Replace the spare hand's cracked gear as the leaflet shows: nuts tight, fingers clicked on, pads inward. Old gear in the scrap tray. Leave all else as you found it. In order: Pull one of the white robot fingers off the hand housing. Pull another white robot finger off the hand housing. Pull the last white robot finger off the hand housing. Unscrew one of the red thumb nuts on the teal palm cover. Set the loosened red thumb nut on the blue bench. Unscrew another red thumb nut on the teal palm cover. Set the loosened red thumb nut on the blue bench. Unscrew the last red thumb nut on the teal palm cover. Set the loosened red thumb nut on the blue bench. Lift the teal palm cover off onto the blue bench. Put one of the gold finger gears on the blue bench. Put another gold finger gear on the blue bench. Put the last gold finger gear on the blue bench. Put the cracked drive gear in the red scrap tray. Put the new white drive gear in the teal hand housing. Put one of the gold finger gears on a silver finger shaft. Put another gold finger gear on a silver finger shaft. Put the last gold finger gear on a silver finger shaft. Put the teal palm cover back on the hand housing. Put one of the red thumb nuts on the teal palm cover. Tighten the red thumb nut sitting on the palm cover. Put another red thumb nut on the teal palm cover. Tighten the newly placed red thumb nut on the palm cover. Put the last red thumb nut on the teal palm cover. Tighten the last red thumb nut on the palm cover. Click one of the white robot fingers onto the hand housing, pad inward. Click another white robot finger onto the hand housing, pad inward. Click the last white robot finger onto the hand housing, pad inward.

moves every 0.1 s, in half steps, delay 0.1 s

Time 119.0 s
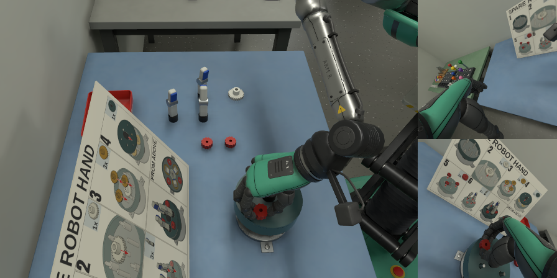C552 R529641327498600501400498496017t515531624i524562625m506563625r490540560l479540554e545568407 L589610271501600500575499566096t515512623i521394624m504394625r488393622l472396602e681601270

R502498501498386499500r500501497l500501498
R502498501498392499500
R502498501498400499500e495522564
R500498500498412499500r500501499l500501499
R500498500498420499500
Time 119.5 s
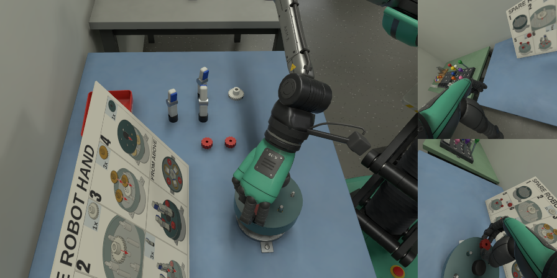C552 R529642327498600503449501414017t514531624i524563625m506564625r490541557l478541552e542572430 L589610271501600500575499567096t515512623i521394624m504394625r488393622l472396602e681601270

R498498499498424499500
R497498501498422499500r499501499e489556503
R497498501498420499500e487574490
R497498501500414500500e490578471
R497498501500400500500
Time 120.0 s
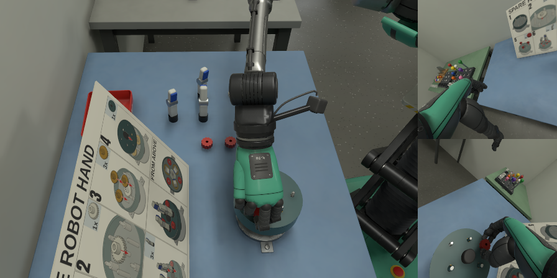C552 R530642327499600503521503402017t515531624i525563625m506563625r490542556l478542551e539584433 L589610271501600500575499567096t515512623i521394624m504394625r488393622l472396602e680601270

R498500499500388500500
R498498499500382500500
R500498500500386500500
R501498498500404500500e527492388
R501498498502428501500t502517495i498490497m500492497r500501500
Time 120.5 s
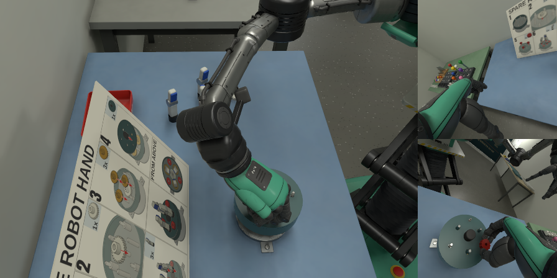C552 R530642327499600501594501467017t515531624i525563625m506563624r490542556l478542551e540594409 L589610271501600500575499567096t515512623i521394624m504394625r488393622l472396602e680601270

R500498500502462501500t500505499i499497499m500498499r500501500
R500498500502494501500t499500500i500501500m500501500r500499500
R499494502503528502500t499499500i500502500m500502500r500499500
R499490502503558502500t499499500i500502500m500502500e477492566
R501488503502588501500t500498500i500502500m500503500e472488602
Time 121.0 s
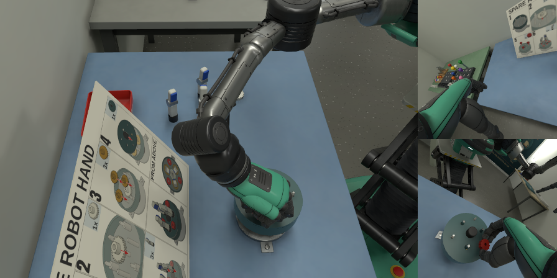C552 R530641327499600502597501476021t515529625i525565625m506565625r490542556l478542551e543593401 L589610271501600500575499567096t515512623i521394624m504394625r488393622l472396602e680601270

R501488503499608502500t500495500i500505500m500505500r500500502l500499501e477488621
R500492504499616502500t501495500r500500504l501498503e488484618
R502496504498614499500t500497500i499503500m500502501r500499503l501497504e498478601
R503500502498602499500r500499506l501499505
R502500501497590501500
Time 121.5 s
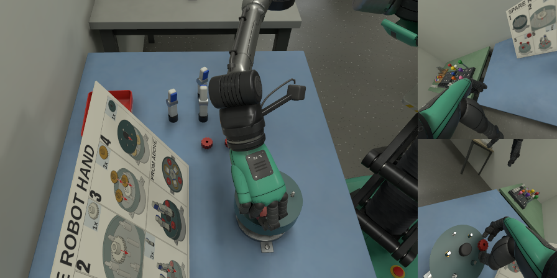C552 R530639328499600503533503406032t515524625i524570626m506570625r490541560l479539555e539589428 L589610271501600500575499567096t515512623i521394624m504394625r488393622l472396602e681601270

R502500501499586502500r500500504l500499503
R502500501499586502500r500500502l500500502
R500500500499584502500r500500502l500500502
R500500500500588500500
R498500499502598501500
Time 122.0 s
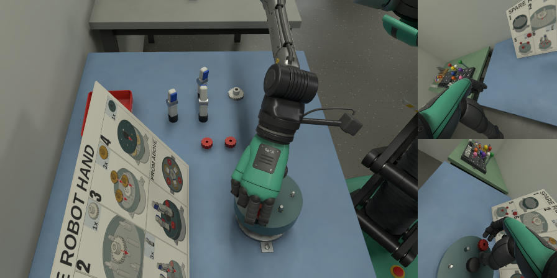C552 R529639328499600502454501411032t515523625i524570626m506570626r490540565l478539559e540583435 L589610271501600500575499567096t515512623i521394624m504394625r488393622l472396602e681601270

R498498499501608503500e501476428
R499498497501614503500
R498498499503618502500
R498498499503620502500e518496387
R501502498503620502500
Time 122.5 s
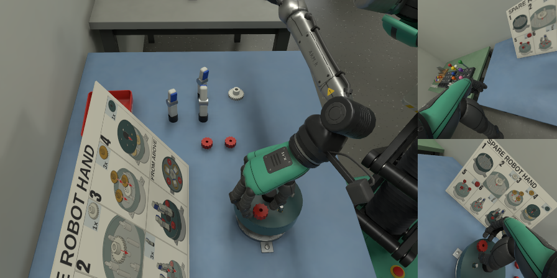C552 R529639327498600500400498494032t515523625i524570626m506570626r490541566l478539559e540579417 L589610271501600500575499567096t515512623i521394624m504394625r488393622l472396602e680601270

R503506499504618500500e536492391
R504510500503612499500t500505500i500496500m500495500e546470402
R501506498502594501500t500506500i500495500m500494500e545472420
R501504498502568501500t500506500i500494500m500494500e534488446
R502502501502536501500t500502500i500494500m500494500
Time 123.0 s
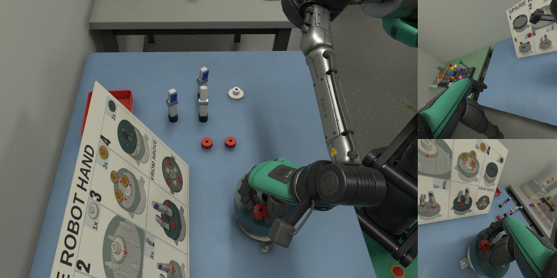C552 R529640327497600501439498579023t515527625i524566626m506565626r490541566l478539559e549575391 L589610271501600500575499567096t515512623i521394624m504394625r488393622l472396602e680601270

Rt500500499i500494500m500499500
Rt501504499i500498499m500497498
Rt502515496i499496498m500494497r500500498l500500499
R501500498501492498500t502522493i498493497m500491496r500500497l501500497
R501498498500466500500t502520494
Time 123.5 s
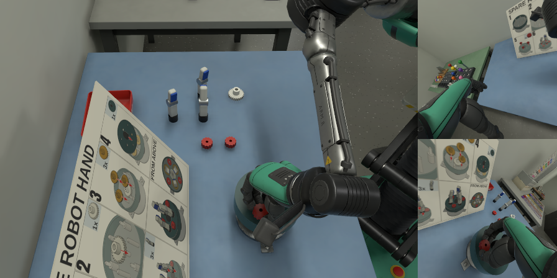C552 R529641327497600502446497584019t515529624i524563625m506563625r490541565l478539559e552575387 L589610271501600500575499567096t515512623i521394624m504394625r488393622l472396602e680601270

R502498501498436499500i499491497r500500497l501501497e484474539
R502498501498410499500t501519494i499490497m500490496r500500497
R500498500500390500500t501522493i498489497m500489496l500500498e474470580
R500498500500382500500t501524491i498488496m500488495r500500497l500500498
R501498503498382499500t501525491l500500498e473490605
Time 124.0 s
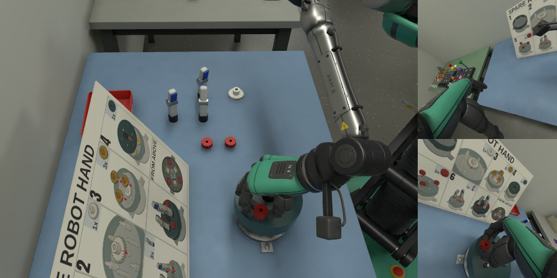C552 R529641327497600501403497524018t516530624i524563625m506563625r490540561l479540555e547569400 L589610271501600500575499566096t515512623i521394624m504394625r488393622l472396602e680601270

R501500503498384499500r500501497l500501498
R502498501500386500500l500501498e484510602
R502498501500392500500m499487495r500501498
R502500501499398497500e494520569
R500498500499408497500
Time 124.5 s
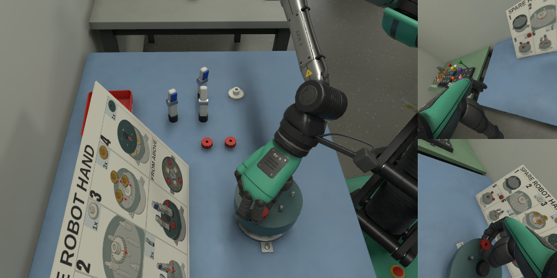C552 R529641327498600502431500427017t515531624i524563625m506563626r490541557l478541552e542571426 L589610271501600500575499567096t515512623i521394624m504394625r488393622l472396602e680601270

R500498500498418499500m500487494r500501499l500501499
R500498500498424499500
R500498500498424499500e490550508
R499498502498420499500e488566493
R499498502500416500500e489574475
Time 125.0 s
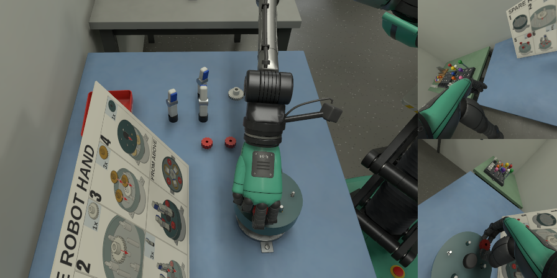C552 R530642327499600502501502400017t515530624i524562625m506563625r490542556l478542551e540579434 L589610271501600500575499567096t515512623i521394624m504394625r488393622l472396602e680601270

R499498502500404500500e493566449
R499500502500392500500
R498500499500384500500
R500498500500382500500
R501496498500398500500e524492382
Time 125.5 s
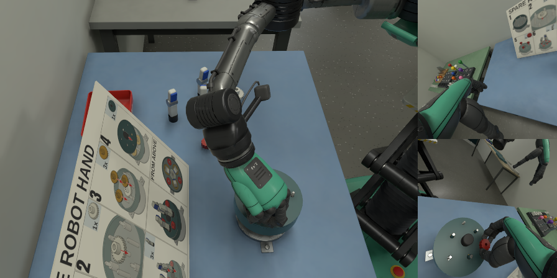C552 R530641327499600502583502444017t515531624i525563625m506563625r490542556l478542551e539593417 L589610271501600500575499567096t515512623i521394624m504394625r488393622l472396602e681601270

R501494498502420501500
R500492500502452501500
R500496500502482501500
R499498502501496503500
hold
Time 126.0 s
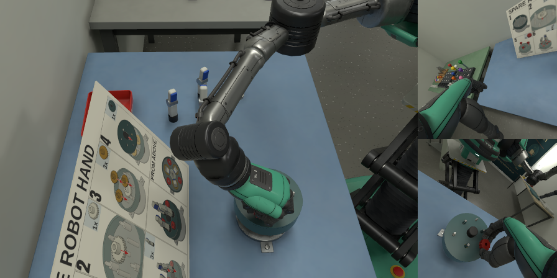C552 R530640327500600502600500491017t515531624i525563625m506563625r490542556l478542551e544593397 L589610271501600500575499566096t515512623i521394624m504394625r488393622l472396602e680601270

R500498500t501522492m499489496r499501500
R500492500t500518494i498491497m499491496
R500480500t500515495i498493498m500492497
R501460514500512500500t500513496i498494498m500493497
R502446532500528500500t499511497m500494498e476474567
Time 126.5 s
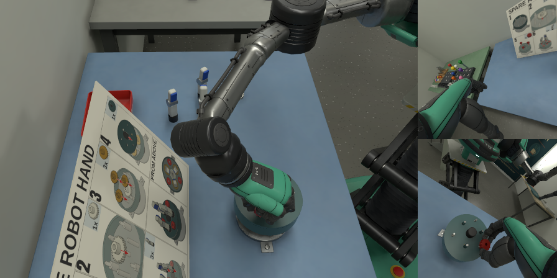C552 R530637327499600502600501490018t515530624i524563625m506563625r490543556l478542551e544592397 L589610271501600500575499567096t515512623i521394624m504394625r488393622l472396602e680601270

R501454557500552500500t499511497i499495498e469478619
R503478581500574500500t499510497m501495498e474492661
R505502598498588499500i499496499e493504689
R506518604498596499500t500509498
R507528606498598499500
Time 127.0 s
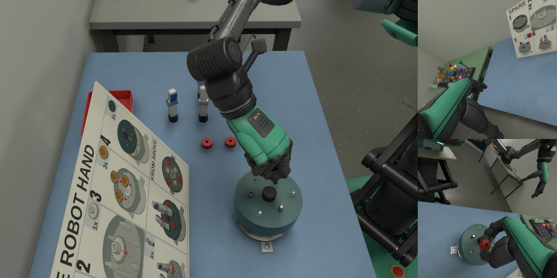C552 R530631344498600502581503442019t514530624i524563625m506564626r490543556l478542551e539588432 L589610271501600500575499566096t515512623i521394624m504394625r488393622l472396602e681601270

R509530607498598499500
R510536606498598499500
R509546603498596499500t501509498
R506566592498586499500
R506584580500574500500e577510574
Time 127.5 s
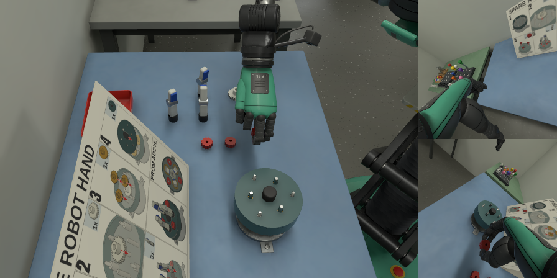C552 R532643374498600501494501400019t514529624i524563625m507564625r490543556l478542551e558592475 L589610271501600500575499566096t515512623i521394624m504394625r488393622l472396602e681601270

R505588554501552498500e549508543
R503580527500526500500
R501558510500510500500
R500532504
R499516502
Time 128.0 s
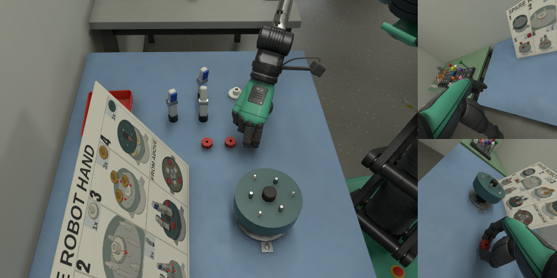C552 R533662384499600501462500407019t515529624i524563625m507564625r490543556l478542551e569593485 L589610271501600500575499567096t515512623i521394624m504394625r488393622l472396602e680601270

R500512500502500501500t500508498i500497499m499496499
R500508500t500503500i500499500m500498500
Rt500499500i500501500m501500500
Rt500499500m501501500
Rt500498500i500502500m500502500
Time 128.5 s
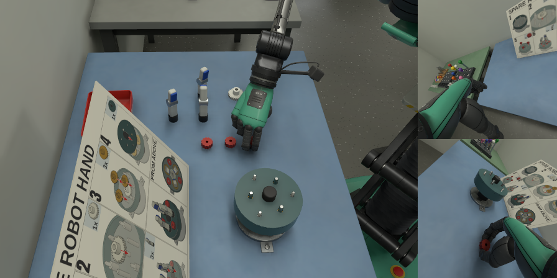C552 R533664384498600501462501407022t515528625i524564625m507564626r490543556l478542551e569593484 L589610271501600500575499567096t515512623i521394624m504394625r488393622l472396602e680601270

Rt500498500i500502500m500503500
Rt500496500i500504500m500504500
Rm500504500r500499502l500499501
Ri500503500r500498503l500498504
Rm499501499r500499503l501497504
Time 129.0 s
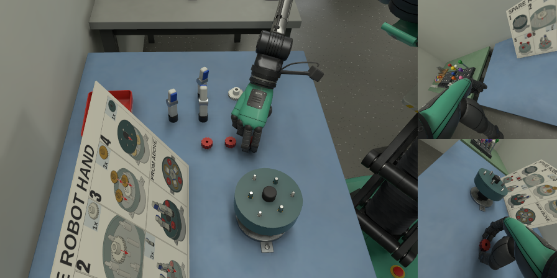C552 R533665384498600501462501407030t514524625i524568625m507569626r490542557l478541551e569593484 L589610271501600500575499567096t515512623i521394624m504394625r488393622l472396602e680601270

Rr500499506l501499505
Rt501500500
Rr500499505l501500503
hold
Rl500500502
